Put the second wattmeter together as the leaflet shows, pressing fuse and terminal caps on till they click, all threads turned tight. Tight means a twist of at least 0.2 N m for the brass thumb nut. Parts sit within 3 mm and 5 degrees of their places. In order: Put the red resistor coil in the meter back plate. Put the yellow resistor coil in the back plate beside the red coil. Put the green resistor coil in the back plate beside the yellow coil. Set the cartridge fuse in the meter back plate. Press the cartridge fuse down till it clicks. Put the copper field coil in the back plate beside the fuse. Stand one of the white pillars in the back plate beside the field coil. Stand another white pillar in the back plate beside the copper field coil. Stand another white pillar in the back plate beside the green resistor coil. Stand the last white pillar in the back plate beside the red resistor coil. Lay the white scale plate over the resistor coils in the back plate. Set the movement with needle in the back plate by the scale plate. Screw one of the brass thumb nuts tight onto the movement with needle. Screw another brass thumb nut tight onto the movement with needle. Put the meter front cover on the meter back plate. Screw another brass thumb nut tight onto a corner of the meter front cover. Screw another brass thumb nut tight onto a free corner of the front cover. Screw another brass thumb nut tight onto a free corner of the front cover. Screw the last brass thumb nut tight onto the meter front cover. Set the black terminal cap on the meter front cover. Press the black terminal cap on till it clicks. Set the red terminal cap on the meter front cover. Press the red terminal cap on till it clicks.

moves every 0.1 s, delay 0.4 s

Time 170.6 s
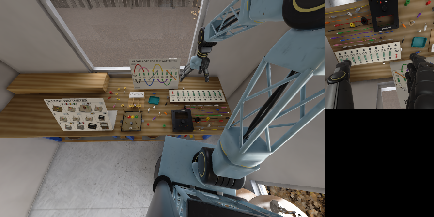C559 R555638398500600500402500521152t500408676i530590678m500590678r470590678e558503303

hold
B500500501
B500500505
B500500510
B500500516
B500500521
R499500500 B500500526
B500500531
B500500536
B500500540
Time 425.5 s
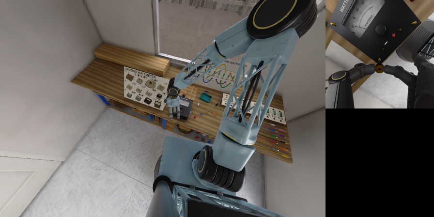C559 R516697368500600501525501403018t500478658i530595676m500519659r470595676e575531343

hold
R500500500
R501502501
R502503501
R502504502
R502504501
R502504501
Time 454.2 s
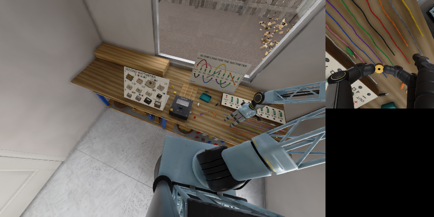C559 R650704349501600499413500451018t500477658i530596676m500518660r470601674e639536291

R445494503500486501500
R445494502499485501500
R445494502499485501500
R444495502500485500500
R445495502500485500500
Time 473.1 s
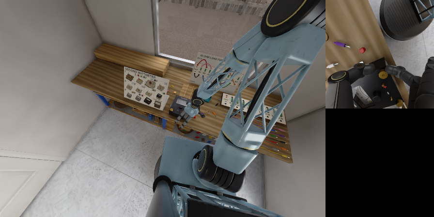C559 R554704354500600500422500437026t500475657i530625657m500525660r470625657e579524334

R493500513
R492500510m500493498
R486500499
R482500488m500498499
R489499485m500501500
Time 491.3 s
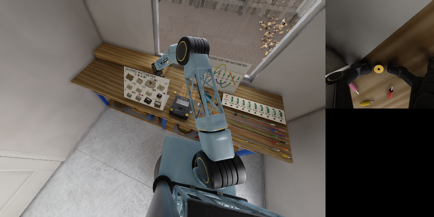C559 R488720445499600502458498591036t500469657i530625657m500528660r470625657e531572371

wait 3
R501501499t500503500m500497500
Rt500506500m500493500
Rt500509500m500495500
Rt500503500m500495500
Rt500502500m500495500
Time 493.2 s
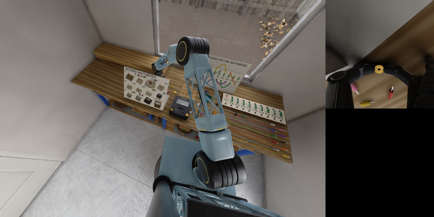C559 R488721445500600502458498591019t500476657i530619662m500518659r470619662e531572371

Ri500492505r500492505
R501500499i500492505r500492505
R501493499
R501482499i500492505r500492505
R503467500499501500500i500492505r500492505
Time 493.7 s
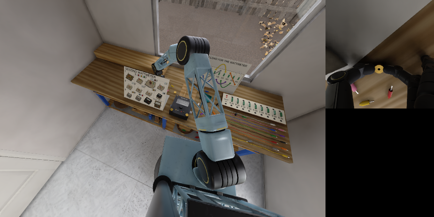C559 R488720445499600503458497591018t500476657i530612667m500518660r470612667e531571371

R507456501499503500500i500491504r500491504
R520454504499507500500
R532461507499512500500i500494502r500495502
R544473510499515500500
R550483510499517500500
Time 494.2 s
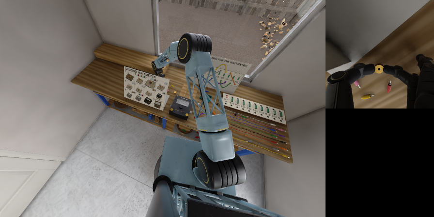C560 R489710445499600503459497591018t500476657i530602673m500518660r470602673e533563367

R552492510499519500500
R550496509499519500500
R546499503500519500500
R541499497500519499500
R535499489500519499500
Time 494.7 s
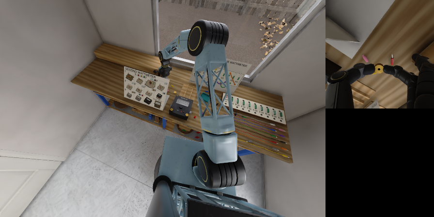C559 R509695449499600502482498598018t500476657i530595676m500518660r470595676e544554364

R528498483499518500500
R522498476499518500500
R516498468499518500500
R509499460500519499500
R503499454500519500500e494474479
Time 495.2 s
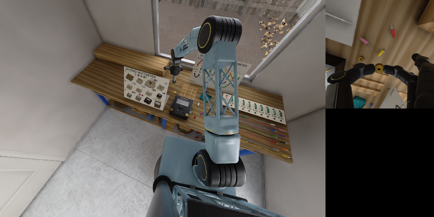C559 R530695447500600501516499599018t500476657i530595676m500518660r470595676e550549361

R499498449499519500500e493474478
R499498448499518500500
R497500449499517500500
R497502453499516500500
R499507467499512500500
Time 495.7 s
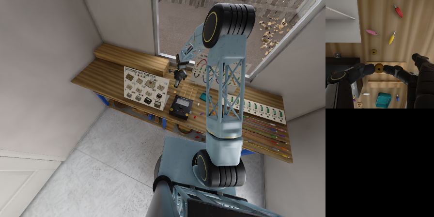C559 R536694428500600501548499587018t500476657i530595676m500518660r470595676e548537351

R499511481499507500500
R499509492
hold
hold
hold
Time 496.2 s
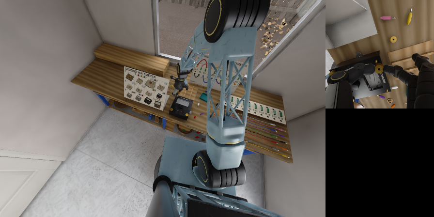C559 R534696406500600501571500571018t500476657i530595676m500518660r470595676e543530344

hold
hold
R500500500
R500502501
R499503502
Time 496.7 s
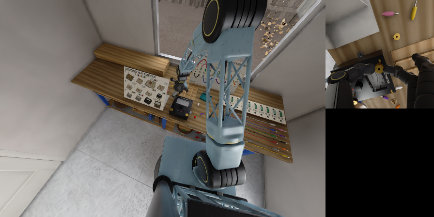C559 R534697405500600500571500571018t500476657i530595676m500518660r470595676e543530344

R499504502
R499504502
R499505501
R499505501
R499505501
R500505501
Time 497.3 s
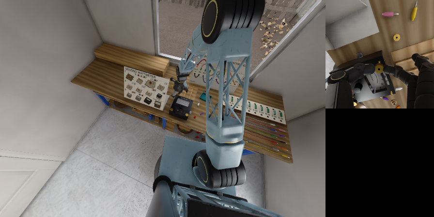C559 R534699405500600500571500571018t500476657i530595676m500518660r470595676e542532346

R500505500
R500505500
R500505500
R501505500
R501505500
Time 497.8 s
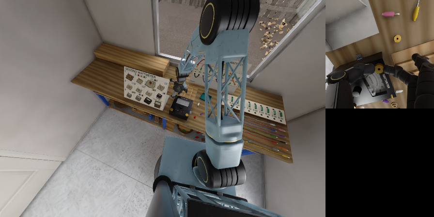C559 R533701406500600500571500571018t500476657i530595676m500518660r470595676e542533347

R500499500
hold
hold
hold
hold
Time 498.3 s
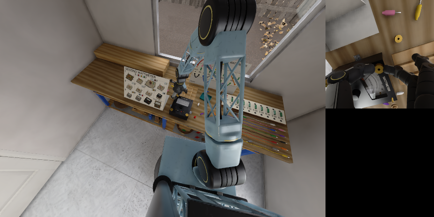C559 R533704406500600500571500571018t500476657i530595676m500518659r470595676e542535349

hold
R501500500500516500500
R501500500500531500500t500504499m500495498
R500500500500538500500t500501499m500498499
R500500500500534500500t500499500m500501500
R500500501500508500500
R500500501500479499500t500499500m500501500
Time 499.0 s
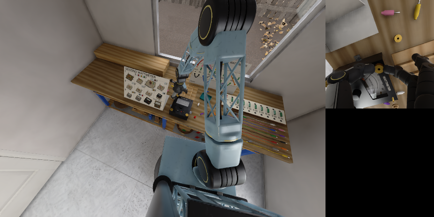C559 R533703406500600500580500560018t500476657i530595676m500518660r470595676e539534348

R501500500500464500500t500499500m500501500
R500500500500461500500t500497500i500504498m500504500r500504498
R500499500500461500500t500497500m500504500
R500500500500461500500t500501500i500530481m500498500r500529481
R500500500500461501500t500505499i500526484m500495498r500526484
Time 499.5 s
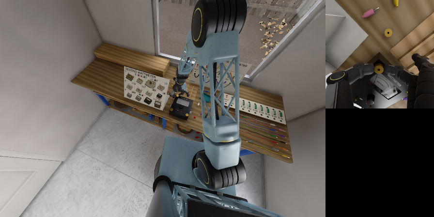C559 R533703406500600500588500548022t500474658i530595676m500520660r470595676e538535348

R500500500500467501500t500507498i500514492m500491496r500513492
R500499500500493500500t500501500i500507494m500499500r500507494
R500500500500521500500t500501500i500503497m500499500r500503497
R500500500500536500500t500503499i500499500m500496499r500499500
R501500500500539500500t500506497i500492506m500492496r500493506
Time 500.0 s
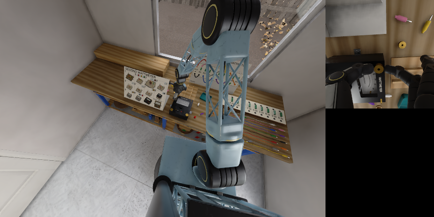C559 R533703406500600500536500593021t500474657i530620661m500519660r470620661e548535349

R500500500500539500500m500492496r500492506e483500497
R500500500500539500500t500504498i500496503m500494497r500495503
R501499500500539500500t500501500i500503498m500498500r500502498
R499499500500536500500t500499500i500506496m500501500r500506495
R495499499500523500500t500499500i500505496m500501500
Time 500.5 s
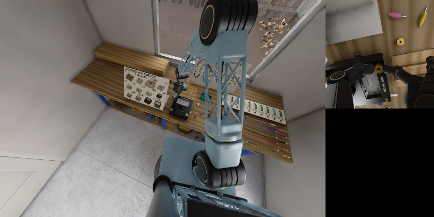C559 R533703406500600500571500571019t500475657i530618662m500518659r470618662e540534348

R491500497t500498500m500501500r500503498
R492500492t500498500m500500499
R495500487t500497500m500499499
R499500484t500499500m500496498
R503500487m500494497
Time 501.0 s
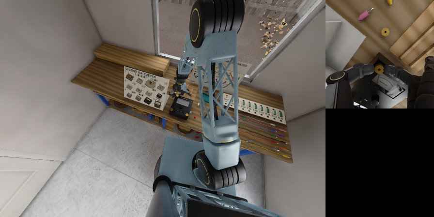C559 R533703406500600501598500521023t500475657i530621660m500521660r470620660e533534347

R513500494m500494497
R521500502m500497499
R516500509i500502499m500502501r500502499
R505500512t500501500i500503498m500504501r500503498
R496500513t500501500m500503501r500502498
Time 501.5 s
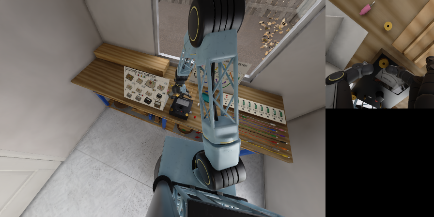C559 R532703400500600501598500522026t500473657i530621660m500522659r470621660e534532345

R496500515m500502501
R498501517t500504500i500501499
R501501517t500506499
R501501515t500507499
R498501513t500508498i500502498
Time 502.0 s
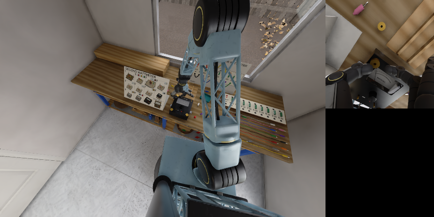C559 R536703404500600500597500523030t500470658i530624658m500523659r470623658e535534347

R488500505t500507498
R479500497
R484499490t500499500r500501500
R495500488
R504500488t500497501
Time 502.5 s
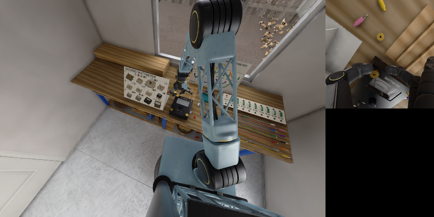C559 R535703412500600500597500522026t500474658i530623658m500524660r470624657e533537349

R505500487
R503500485t500499500
R501500484m500497499
R501500485m500495498
R504500488
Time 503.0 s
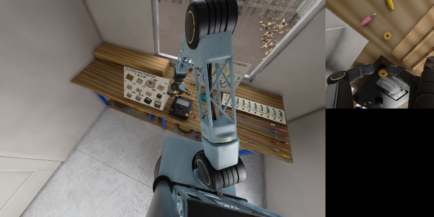C559 R530703407500600501597500522028t500474658i530623659m500526661r470625657e531535347

R514500495m500495498
R521500503
R516500509m500501500
R505500511m500501501
R497500513
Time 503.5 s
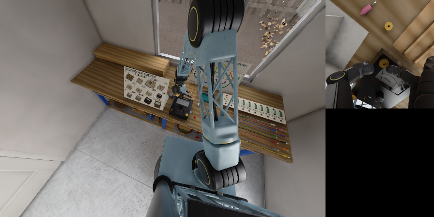C559 R532703400500600501597500522027t500474658i530623659m500524660r470625657e533532345

R496500516
R498500517t500504499
R500500517e500506507
R501501516t500507498e501506507
R500501514t500508498e500506506
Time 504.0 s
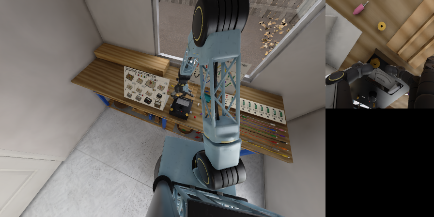C559 R536703404500600500597500523030t500470659i530623659m500524660r470625657e535534347

Rt500507498e500504503
R500500502
R500500500t500499500
hold
Rt500497501
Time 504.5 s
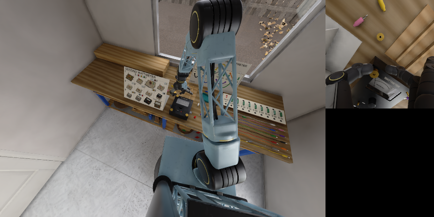C559 R535703412500600500597500522025t500475657i530623659m500524660r470625657e535537349

hold
hold
R499499499
hold
hold
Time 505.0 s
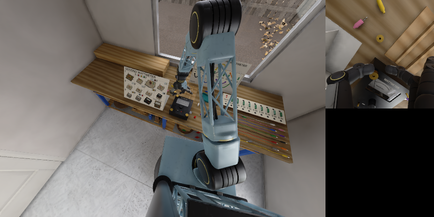C559 R535703412500600500597500522027t500474658i530623659m500524660r470625657e535537349

hold
R489500498
R479500494
R483500490
R495500488
R504500488
R505500486
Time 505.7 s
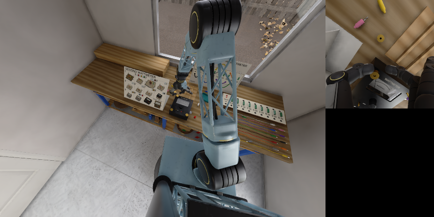C559 R532703411500600500597500522027t500474658i530623659m500524660r470625657e531537349

R503500484m500498499
R501500484m500496498
R501500485m500494498
R504500488m500493497
R513500495
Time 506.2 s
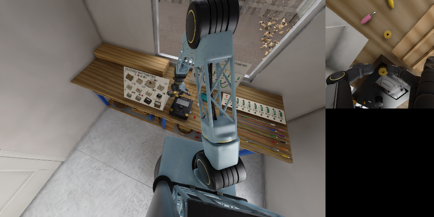C559 R531703405500600501597500523031t500474658i530623659m500528662r470625657e532534346

R521500503m500497499
R517500509m500501501
R506500512m500502501
R496500513
R495500515t500502499
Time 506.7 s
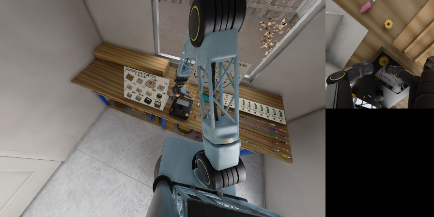C559 R534703400500600501597500522026t500473658i530623659m500522659r470625657e535532345

R498500516
R501500516t500505498
R501501515t500506498
R498501513t500507498
R488500506
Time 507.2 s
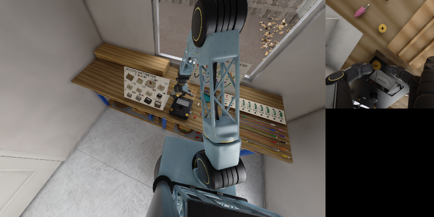C559 R535703406500600500597500523030t500470659i530623659m500524660r470625657e535534348

R479500498t500505498
R483500490t500499500
R495500487t500498501
R504499487
R505500487
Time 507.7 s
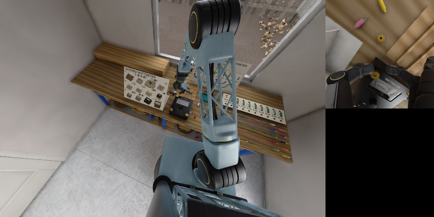C559 R532703411500600500597500522025t500476657i530623659m500524660r470625657e531537349

R503501485
R501501484t500499500m500496499
R501500484m500494498
R503500488
R513500495m500494498
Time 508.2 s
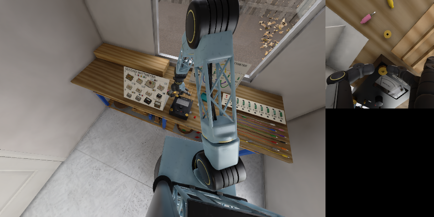C559 R531703406500600501597500522030t500475658i530623659m500528661r470624657e531534346

R522500503m500498499
R517500509m500501500
R505500512m500502501
R496500513
R495500515e497505504
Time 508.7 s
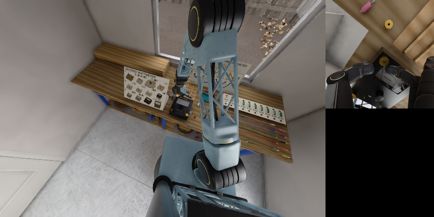C559 R535703400500600501597500522025t500474658i530623659m500522659r470624657e535532345

R498500516t500503499e499506505
R500500516e500506506
R501501515t500506499e499506506
R498501514e497506505
R488501506t500507498e492504501
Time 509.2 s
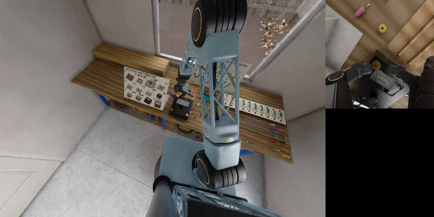C559 R535703406500600500597500523031t500470659i530623659m500524660r470624657e535534348

R479500497t500504499e487500497
R484499490t500500499e490497495
R495499488t500498500e496495495
R504500488e502495496
R505500486e504495496
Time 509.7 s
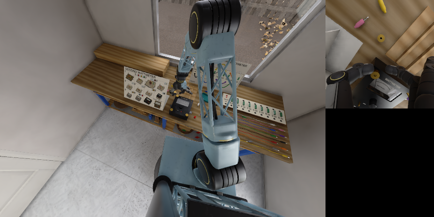C560 R532703411500600500597500522026t500475658i530623659m500524660r470624657e532536348

R503501484m500497499e503495496
R501501484e501496496
R501501485m500494498e501496496
R503500488e502496496
R513500495m500494498e508498499
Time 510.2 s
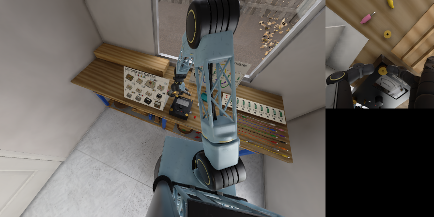C559 R531703405500600501597500523031t500474657i530623659m500528661r470624657e532534346

R521500503m500498500e514500503
R517500509m500501501e511502505
R506500512e503504505
R497500513e497505504
R495500517t500501500m500501500e496505504
